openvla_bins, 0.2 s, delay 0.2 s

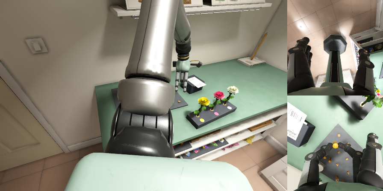R 239 -81 783, 18 80 57, -40 59 -71, 10, tips 0 -14 144, 23 87 141, 0 14 146, -23 87 141. L -434 294 136, 0 76 65, 7 -65 76, 126, tips 0 76 145, 23 -74 147, 0 -74 147, -23 -74 147. Base. Head -86 41. Camera 605, 0 -76 -65

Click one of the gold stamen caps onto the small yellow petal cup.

141 137 88 128 151 150 0 128 128 128 128 128 128 128 128 128 128 128 128 128 128 128 128 128 128 255 128 128 128 128 128 128 128 128 128 128 128 128 128 128 128 128 128
